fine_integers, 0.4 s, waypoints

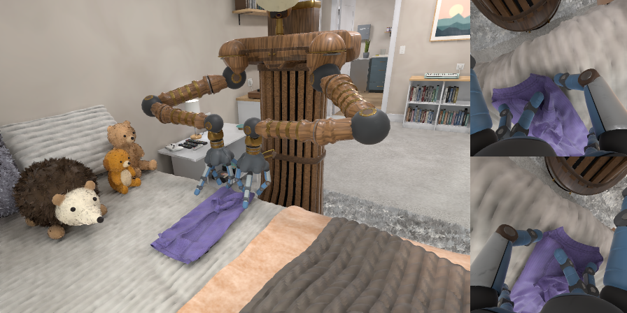R 442 -83 34, -1 7 -100, 21 98 7, 38, tips 0 -29 179, 146 0 158, 0 29 179, -146 0 158. L 434 68 33, 1 -7 -100, -37 93 -7, 36, tips 0 27 179, 146 0 157, 0 -28 178, -146 0 157. Base. Camera 1311 647 618, -74 -56 -37, -58 81 -7
44249,-8318,3357,-3304,-31068,-1067,3807,0,-2865,17856,14605,-5,15758,5,2901,17895,-14602,8,15761,43429,6754,3290,5820,-30774,1108,3559,0,2742,17905,14559,-1,15721,-4,-2776,17840,-14634,-9,15718,0,0,0

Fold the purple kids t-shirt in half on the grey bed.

44281,-8249,1658,-3162,-31070,-1071,3783,0,-2885,17863,14630,-6,15751,5,2886,17835,-14604,8,15781,43413,6680,1851,5649,-30791,1116,3534,0,2727,17900,14567,-1,15711,-4,-2812,17855,-14692,-9,15728,1,-2,-1
